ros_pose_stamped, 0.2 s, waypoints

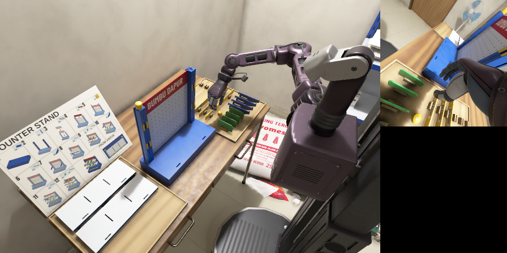R 414 -291 124, 0 0 -100, 29 96 0, 32, tips 13 17 104, 20 62 105, 5 62 106, -8 34 55, -18 33 49. Base. Camera 172 545 873, 29 -64 -72, -91 -41 0
pose: {position: {x: 0.4145, y: -0.2913, z: 0.1239}, orientation: {x: -0.147, y: -0.989, z: -0.001, w: 0.001}}
gripper: {position: 0.0324}
thumb: {thumb_x: 0.0128, thumb_y: 0.0169, thumb_z: 0.1041}
index: {index_x: 0.0201, index_y: 0.0616, index_z: 0.1053}
middle: {middle_x: 0.0054, middle_y: 0.0622, middle_z: 0.1057}
ring: {ring_x: -0.0085, ring_y: 0.0342, ring_z: 0.0552}
little: {little_x: -0.0182, little_y: 0.0333, little_z: 0.0494}
base: {forward: 0.0000, left: 0.0000, turn_left: 0.000}

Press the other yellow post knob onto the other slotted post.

pose: {position: {x: 0.4129, y: -0.3360, z: 0.0939}, orientation: {x: -0.150, y: -0.989, z: 0.000, w: 0.001}}
gripper: {position: 0.0331}
thumb: {thumb_x: 0.0120, thumb_y: 0.0172, thumb_z: 0.1041}
index: {index_x: 0.0200, index_y: 0.0610, index_z: 0.1052}
middle: {middle_x: 0.0054, middle_y: 0.0627, middle_z: 0.1056}
little: {little_x: -0.0176, little_y: 0.0334, little_z: 0.0488}
base: {forward: 0.0000, left: 0.0003, turn_left: 0.000}
